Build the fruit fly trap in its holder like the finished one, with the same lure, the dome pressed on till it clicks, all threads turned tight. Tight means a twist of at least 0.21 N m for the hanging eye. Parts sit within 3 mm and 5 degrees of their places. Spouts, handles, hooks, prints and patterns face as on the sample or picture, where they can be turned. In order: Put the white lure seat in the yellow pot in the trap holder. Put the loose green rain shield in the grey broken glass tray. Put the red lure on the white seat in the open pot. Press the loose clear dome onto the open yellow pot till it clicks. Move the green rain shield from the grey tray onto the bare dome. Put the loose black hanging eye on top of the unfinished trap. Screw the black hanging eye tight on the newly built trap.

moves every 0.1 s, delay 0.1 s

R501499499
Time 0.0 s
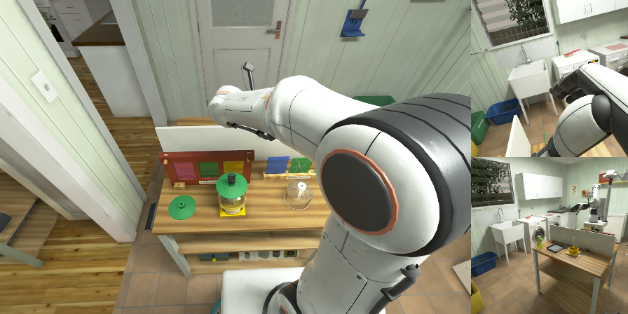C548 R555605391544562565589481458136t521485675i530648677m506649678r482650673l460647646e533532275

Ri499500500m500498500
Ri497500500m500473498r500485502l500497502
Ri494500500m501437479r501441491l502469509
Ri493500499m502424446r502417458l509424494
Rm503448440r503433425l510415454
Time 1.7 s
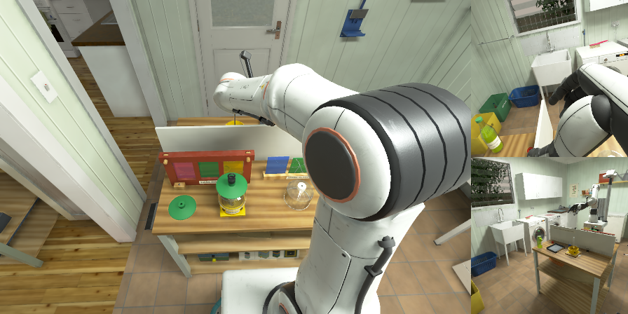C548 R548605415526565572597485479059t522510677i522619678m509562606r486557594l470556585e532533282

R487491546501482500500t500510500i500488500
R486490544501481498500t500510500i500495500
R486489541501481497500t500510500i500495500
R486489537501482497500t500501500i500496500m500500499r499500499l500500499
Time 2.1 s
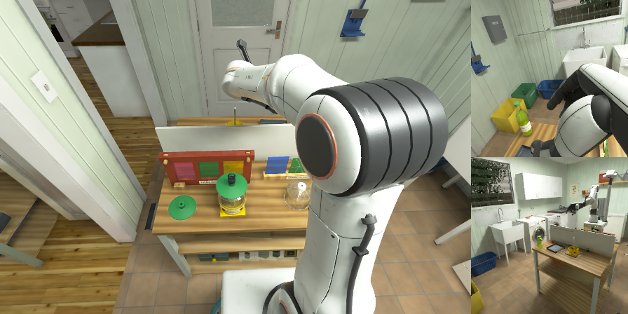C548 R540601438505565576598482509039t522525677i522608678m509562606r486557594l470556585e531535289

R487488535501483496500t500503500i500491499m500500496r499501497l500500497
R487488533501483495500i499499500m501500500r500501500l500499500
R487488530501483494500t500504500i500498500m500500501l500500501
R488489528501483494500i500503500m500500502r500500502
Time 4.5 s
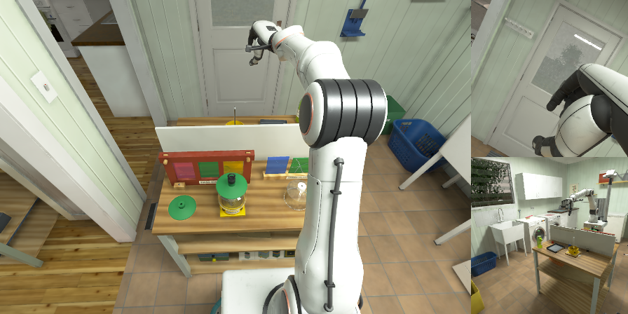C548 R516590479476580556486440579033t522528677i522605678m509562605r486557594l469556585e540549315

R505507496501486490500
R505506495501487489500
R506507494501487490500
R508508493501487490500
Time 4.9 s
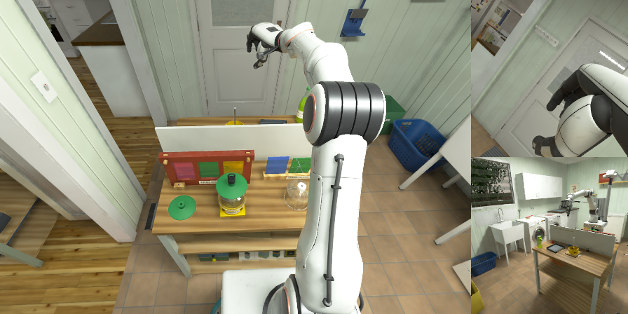C548 R519594477479583552458444572033t522528677i522605678m509562605r486557594l469556585e544552319

R510509492500486490500
R510509491500486490500
R512510490500486490500
R513510489500486490500
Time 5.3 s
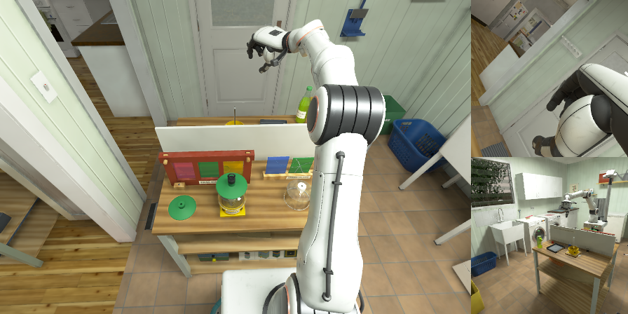C548 R523598473483585549436452560033t522528677i522605678m509562605r486557594l469556585e547556323

R515510487500486490500
R517511486499487491500
R518512485499486491500
R519511484499486491500
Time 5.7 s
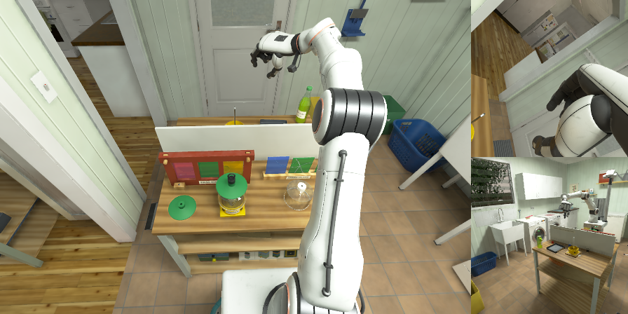C548 R529603469486587547420462547033t522528677i522605678m509562605r486557594l469556585e550559325

R521512482498485491500
R522511481498485492500
R524512479498485492500
R526511477497485492500
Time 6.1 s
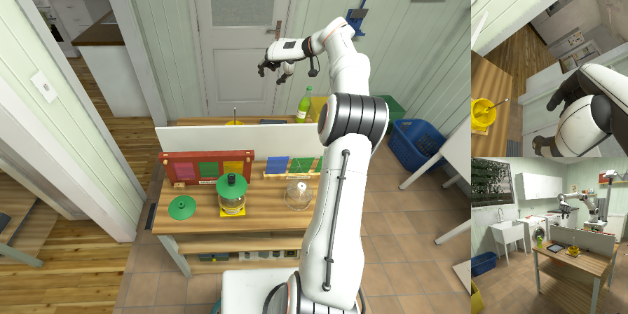C548 R540609460488589544406476524033t522528677i522605678m509562605r486557594l469556585e556564328

R528511475497484493500
R531511473496484494500
R532510471496485495500
R531508471496485496500
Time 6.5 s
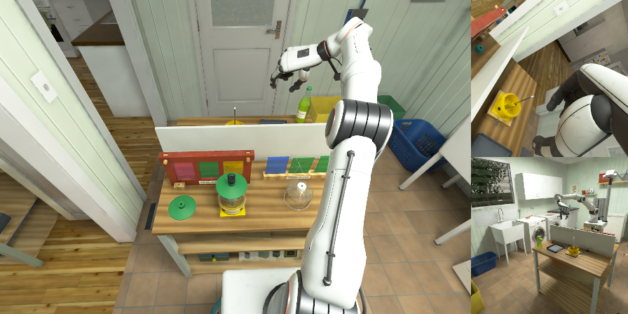C548 R553614449488591539401486502033t522528677i522605678m509562605r486557594l469556585e562569330

R525505475496488497500
R518504481496492498500
R509502488496496499500
hold
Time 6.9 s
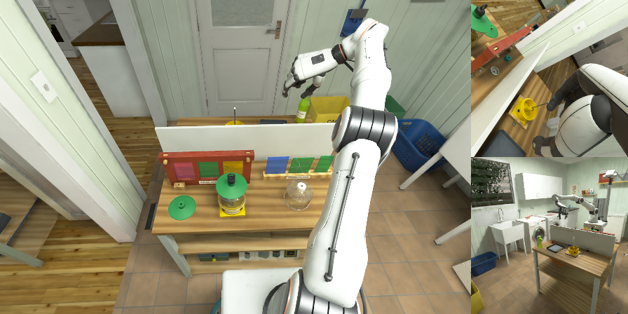C548 R561616441486593535401489490033t522528677i522605678m509562605r486557594l469556585e566573332

hold
hold
hold
hold
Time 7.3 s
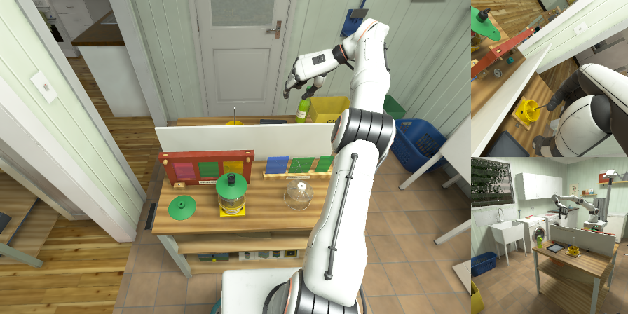C548 R561616441486593533401489490033t522528677i522605678m509562605r486557594l469556585e567575333

hold
R499498497
hold
hold
hold
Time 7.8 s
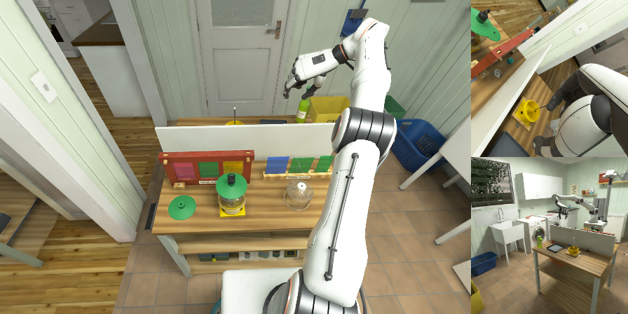C548 R561616440486593533401489490033t522528677i522605678m509562605r486557594l469556585e567574333

Rt501500500i499501500
Rt525512500i500516500m500498509r500499502
Rt560541487i500552493m497520550r500499524l501497508
Rt571569465i508579474m496585571r495539569l494515546
Rt543586443i512569467m498647529r490614563l481566561
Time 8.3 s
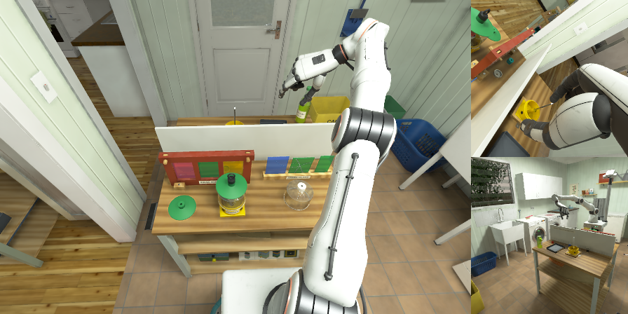C548 R561616440486593533401489490030t569554671i522643675m507570643r486555612l471553592e567574333

Rt497579441i512537475m501623489r491639516l471610528
Rt484546464i509513489l480592492
Rt482521485i505509490m500515487r499533479l494546478
Rt491507497m500509491r499512488l501512490
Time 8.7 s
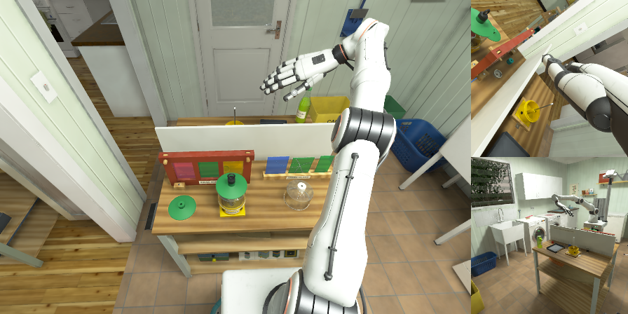C548 R561616440486593533401489490039t587643607i536697644m506710653r476696649l443663632e567574333

R499499498r499509491l500508492
R494498495498503498500l500507493
R489496491496507496500t502499500
R484495487494511494500t501499500l500501499
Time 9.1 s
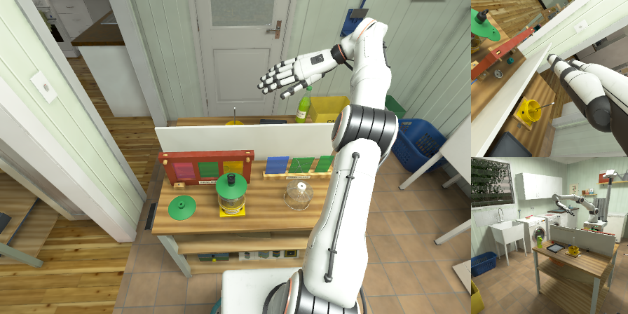C548 R560616439489594531401490493041t580648605i538703637m506717645r475706638l444674621e565572331

R482495484492513494500t499500500
R480495483492513494500
R481495484492513493500
R481495485493512494500
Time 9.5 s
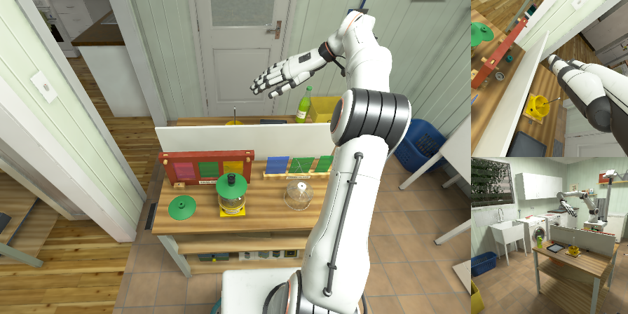C548 R552615432505598518401502516041t579647605i538703637m506718645r475706638l444674621e555555320

R482495485493512494500
R482495485492513494500
R481496485492513494500
R482497485492512494500
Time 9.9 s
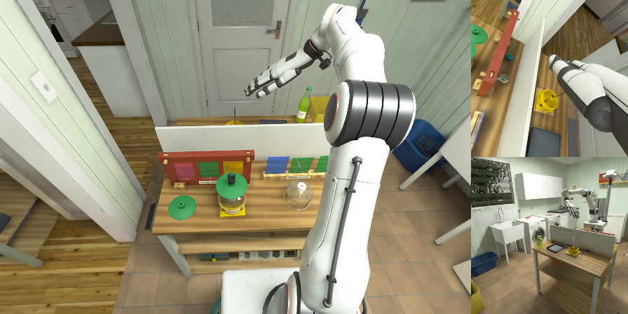C548 R544613425516599504407514535041t579647605i538703637m506718645r475706638l444674621e549549314

R482496485492512494500
R483495486492513494500
R483496486492513494500
R482497485492513494500
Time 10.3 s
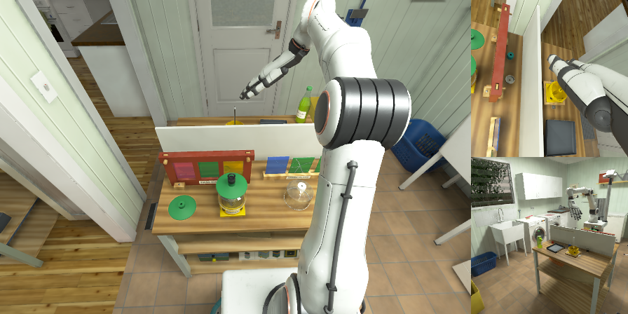C548 R538612419524596490416526548041t579647605i538703637m506718645r475706638l444674621e545547312

R482497485492512494500
R483497486492512494500
R483497487492513494500
R483499487492513494500
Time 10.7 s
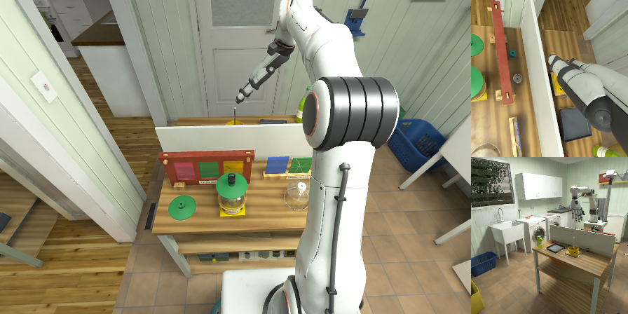C548 R530611411530591470432542561041t579647605i538703637m506718645r475706638l444674621e539546311

R483500486492513494500
R484501487492513494500
R484501488492513494500
R484502488492512494500
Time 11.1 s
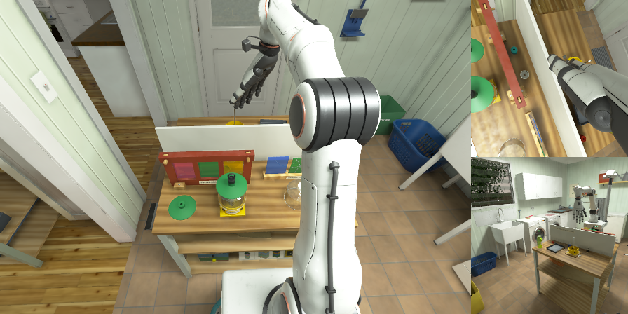C548 R523611405530584455448554567041t579647605i538703637m506718645r475706638l444674621e535547312

R484503488492512494500
R484504489491513494500
R484505489491513494500
R485506489492513494500
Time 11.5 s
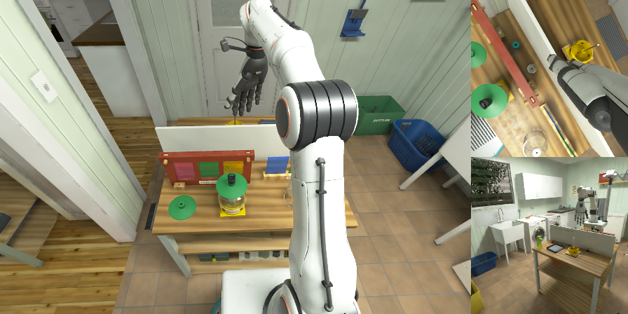C548 R516613400527575439467566567041t579647605i538703637m506718645r475706638l444674621e531550316

R485507489492513494500
R485507490492512494500
R485508490491512494500
R485508489491513494500
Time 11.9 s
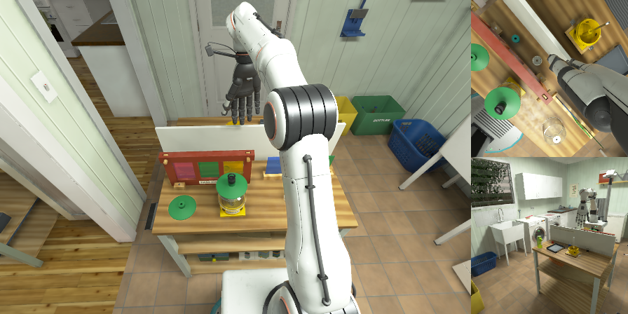C548 R509615395520564426487576563041t579647605i538703637m506718645r475706638l444674621e527555321

R486507489492513494500
R489505491493510495500
R492504493495507497500
R496503496497504499500
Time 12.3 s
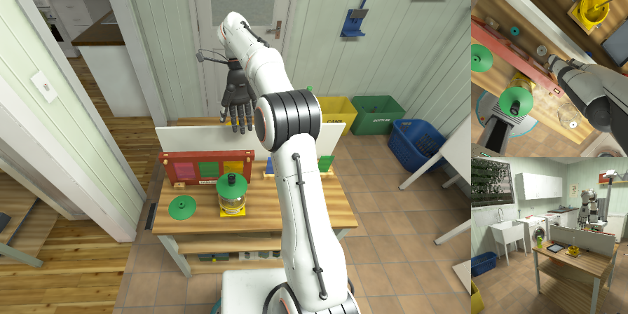C548 R502618390511554417505583555041t579647605i538703637m506718645r475706638l444674621e524560325

hold
hold
hold
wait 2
R503499499
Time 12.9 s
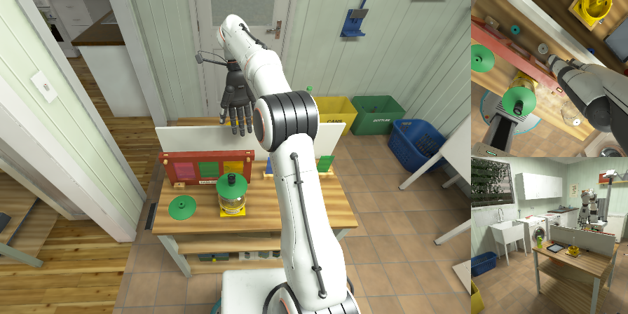C548 R501618390510553416506584553041t579647605i538703637m506718645r475706638l444674621e523561326

hold
hold
hold
R498505498
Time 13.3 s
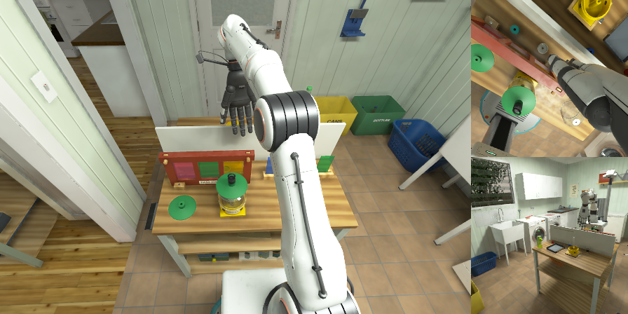C548 R502618390510553416506584553041t579647605i538703637m506718645r475706638l444674621e524561326

R494513498
R490522498
R486529498
R484533497
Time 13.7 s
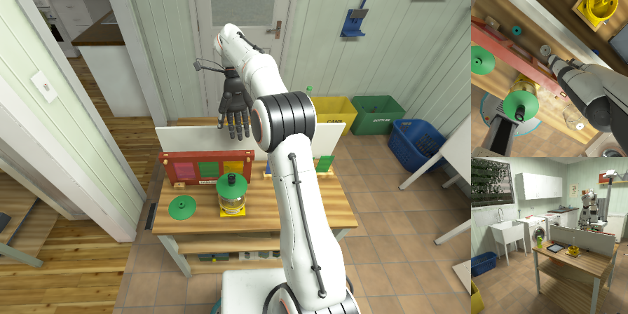C548 R497628389510552415506585553041t579647605i538703637m506718645r475706638l444674621e522562327

R483536497
R483536497
R483537497
R483537498
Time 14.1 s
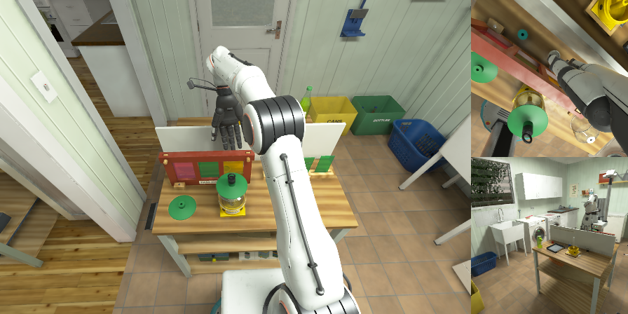C548 R489644389510552415506585553041t579647605i538703637m506718645r475706638l444674621e518566329

R484537498502501501500
R486535498
R490532497
R495531498
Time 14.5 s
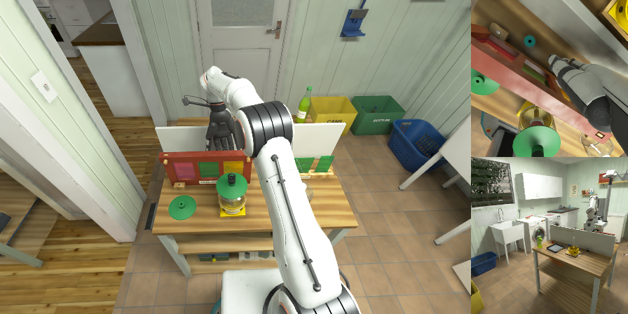C548 R483658388510552415506585553041t579647605i538703637m506718645r475706638l444674621e515570331

R499528499
R501522499
R501515498
R501510499
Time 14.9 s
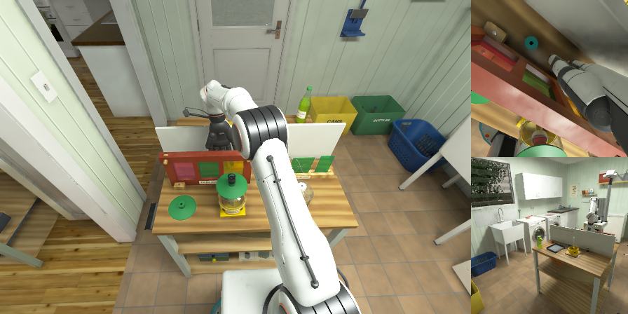C548 R482670388509553415506584553041t579647605i538703637m506718645r475706638l444674621e514574333

R501508499
R501508499
R501506499
R501503499
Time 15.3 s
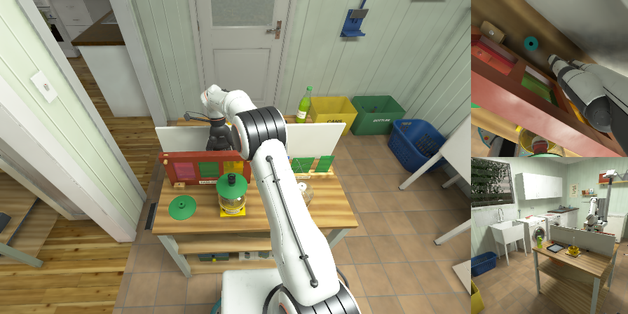C548 R482674388509554416506584554041t579647605i538703637m506717646r475706638l444674621e513575334

R502502499
Rm500502497
hold
R502501498m500504496
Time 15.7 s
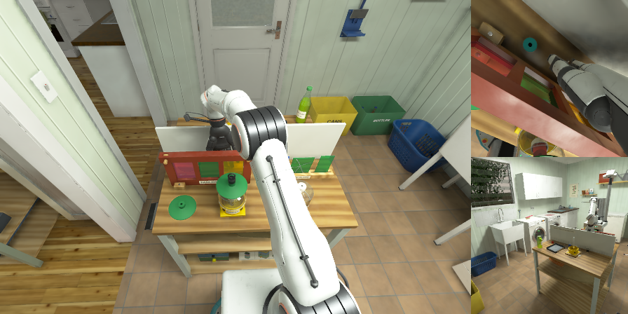C548 R482674389509555417506583555040t579647605i538703637m507715647r475706638l444674621e513574333

R507501499m500503497
R512501500499500500500m499504495
R516501500
R517501500499500500500m498503496
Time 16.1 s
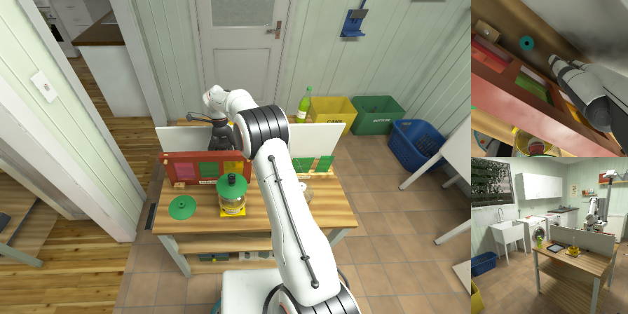C548 R485674389509555417506583556041t579647605i538703637m508717645r475706638l444674621e514573333

R517502500499501500500
R516502500499502499500m498501499
R515502499499503498500
R514502499499504498500m497501500
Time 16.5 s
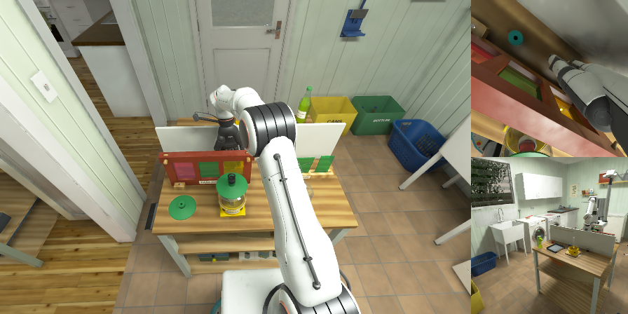C548 R491675390508557418507582557042t579647605i538703637m507719643r475706638l444674621e517571333

R513501499498505498500
R513501499498505498500m497500500
R513502499499505499500m498501498
R513502499499505499500m499501498
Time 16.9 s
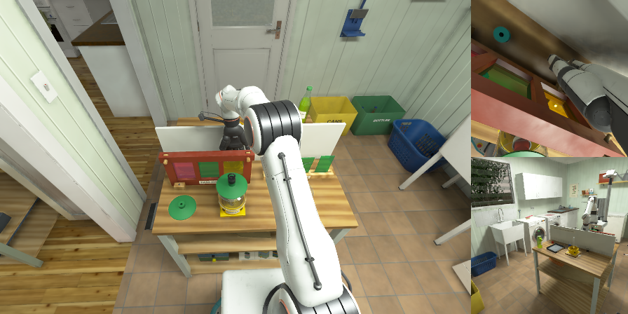C548 R496675390504557418512581557042t579647605i538703637m505719643r475706638l444674621e520570332

R512502499499506498500m499499501
R511502499499507498500
R508502499498509498500m500498503
R505501500498511498500
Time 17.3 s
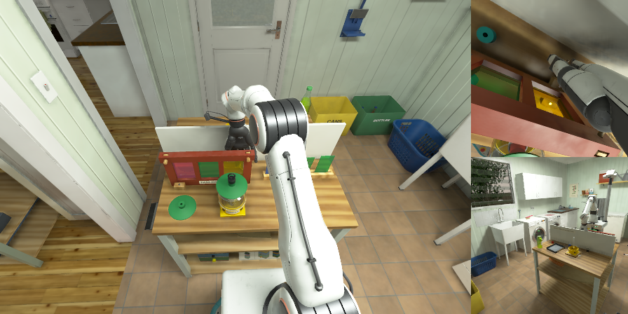C548 R500676391496558419521580557042t579647605i538703637m505718644r475706638l444674621e523568332

R502501501499513498500
R500501501499513498500
R500501502498513498500m500500499
R500501502498514498500m500501499
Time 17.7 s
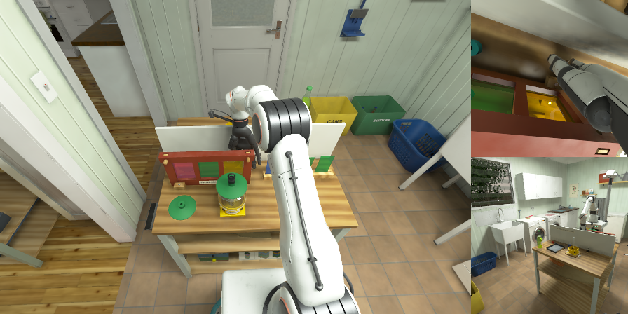C548 R499676392483559421534579551041t579647605i538703637m506718645r475706638l444674621e524569333

R501502502499514499500m500500499
R501502501499514499500
R501501500499513499500m500499500
R501501499499513499500m500500501
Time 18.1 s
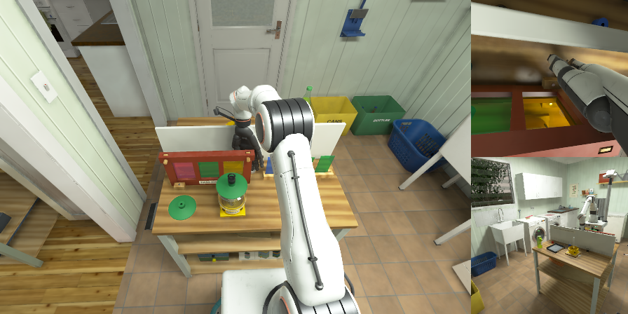C548 R498677394470559425545578544042t579647605i538703637m506718644r475706638l444674621e525569333

R501501499499511500500m500498502
R502501499499509500500m500499501
hold
R501499499m501499501
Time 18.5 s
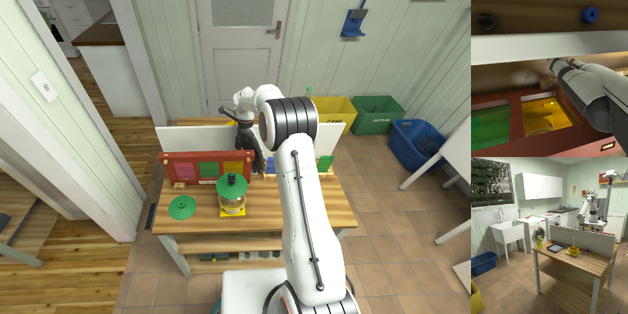C548 R498677394461560430552577537041t579647605i538703637m506717645r475706638l444674621e527567332

R500494499
R501488499m501500500
R501482499m500501499
R501477499m499502499
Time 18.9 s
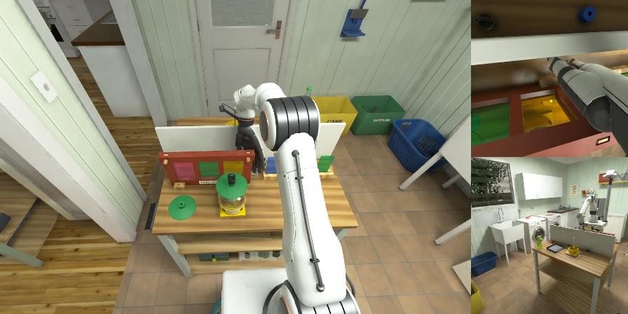C548 R498673394460559430552578536041t579647605i538703637m507717645r475706638l444674621e527566331

R500468499
R500459499
R500451500500500500500
R501449499
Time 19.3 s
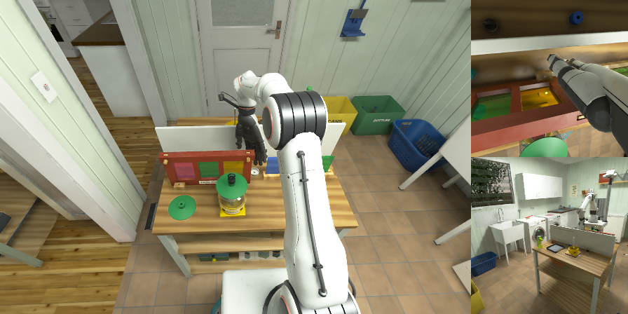C548 R498656394460560431552577536042t579647605i538703637m506718645r475706638l444674621e528560326

R501447499
R500447500
R500452499
R500459499
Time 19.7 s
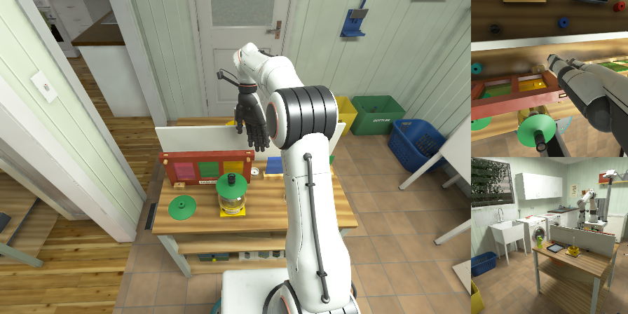C548 R498635394460560431552577537042t579647605i538703637m506718645r475706638l444674621e529556322

R500469499
R501480499
R501490499
hold
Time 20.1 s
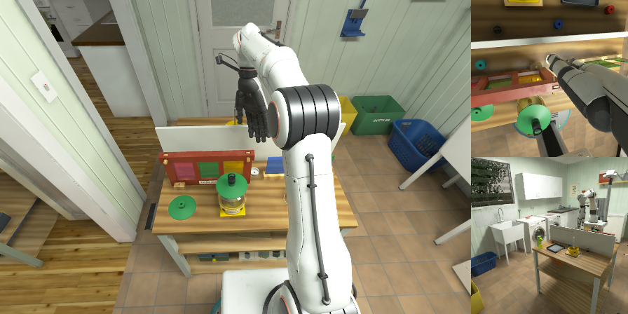C548 R498625394460560431552577537042t579647605i538703637m506718645r475706638l444674621e529555321

hold
hold
hold
Rt504498502i499498503m500498502
Rt525476515i495489512m499470523r501487512l500498502
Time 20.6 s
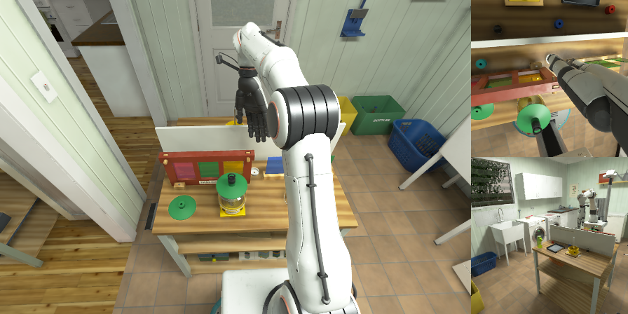C548 R498625394460559430552578536042t579647605i538703637m506718645r475706638l444674621e529555322

Rt530436541i489469528m499396529r503428533l502476518
Rt501397561i487456532m502358480r508370504l514416522
Rt440378556i490458524m504390435r510377445l524389479
Rt415401528i495476511m504456437r507433431l520419445
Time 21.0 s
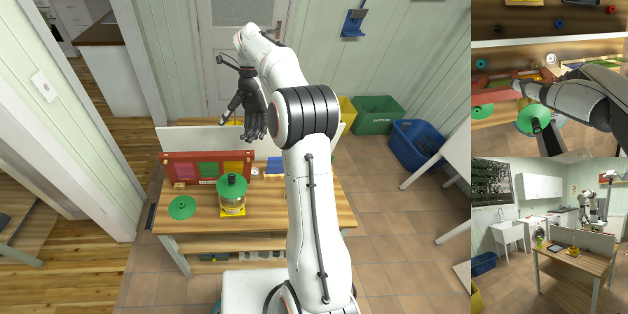C548 R498625394460559430551578536039t601562660i525665669m506582652r481593660l453610647e529555322

Ri498492503r503485459l515473449
Rt479479496m500499492r501498489l505498477
Rt492493498r500500492l502500493
Rr500501493l501500496
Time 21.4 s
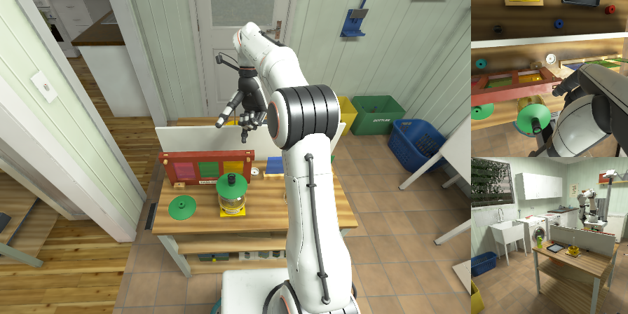C548 R498625394460559430551578536098t526486676i521648676m509562606r486556598l470555586e529555322

hold
R501500499501499500500t499510501i500496501
R504501500504496501500t500515502i500490502
R506502502507492502500t500515501i500490501
